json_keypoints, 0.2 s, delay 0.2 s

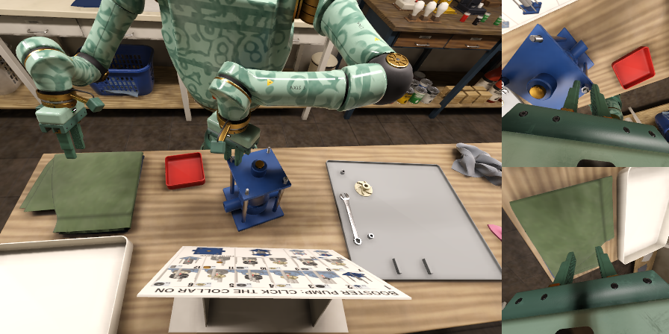R 445 -315 172, 34 -2 -94, 91 25 33, 38. L 407 88 192, -1 0 -100, -40 -92 0, 21. Base. Camera 770 148 660, -59 -2 -81, -14 99 8
{"right": {"points": [404.4, -312.7, 284.4, 418.8, -322.6, 162.2, 471.8, -308.4, 181.1]}, "left": {"points": [408.3, 87.3, 311.7, 398.9, 68.7, 191.8, 415.3, 106.3, 191.7]}, "base": [0.0, 0.0, 0.000]}

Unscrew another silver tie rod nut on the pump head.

{"right": {"points": [404.3, -312.6, 284.5, 418.8, -322.6, 162.2, 471.8, -308.3, 181.1]}, "left": {"points": [407.3, 86.3, 310.9, 388.3, 78.0, 190.9, 424.9, 96.5, 190.9]}}
